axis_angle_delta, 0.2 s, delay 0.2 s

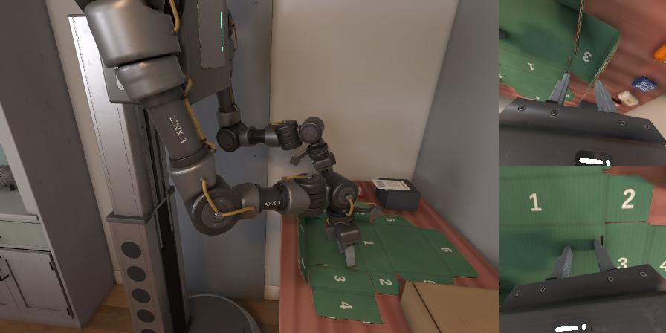R 490 -64 17, 25 5 -97, 20 -98 0, 42. L 461 168 105, 34 -2 -94, -10 99 -6, 46. Base. Camera 304 -663 513, -12 92 -38, 99 13 0

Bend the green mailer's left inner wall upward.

right position: -0.1 0.0 -1.8; rotation: -0.22 0.85 0.48 0.7
left position: 0.3 -7.5 1.1; rotation: -0.96 0.27 0.06 2.9; gripper: 4.6
base: 0.0 0.0 0.0
